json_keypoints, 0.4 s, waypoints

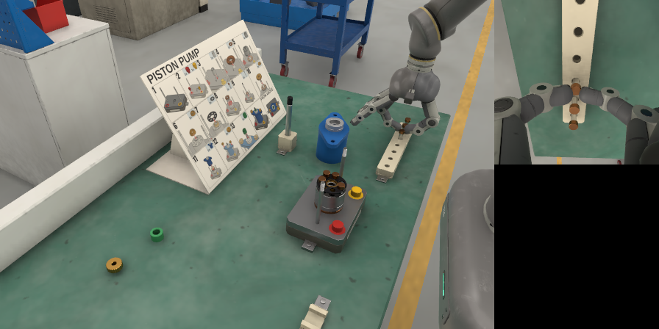R 221 -540 48, 0 0 -100, 99 -14 0, 7, tips 0 -17 158, 30 119 161, 0 13 160, -30 118 162. Base. Camera 270 418 609, 30 -73 -61, -93 -37 -1
{"arm": {"points": [220.4, -539.9, 168.2, 207.2, -537.7, 48.2, 233.9, -541.6, 48.2], "thumb": [0.0, -17.0, 158.4], "index": [30.3, 118.9, 161.3], "middle": [0.0, 13.3, 160.1], "ring": [-30.3, 118.2, 162.2]}, "base": [0.0, 0.0, 0.000]}

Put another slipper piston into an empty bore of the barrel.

{"arm": {"points": [221.0, -537.4, 209.4, 211.3, -535.7, 89.4, 231.1, -538.6, 89.4], "thumb": [0.0, -10.0, 154.3], "index": [30.3, 106.4, 169.7], "middle": [0.0, 4.0, 155.2], "ring": [-30.3, 105.5, 170.6]}}
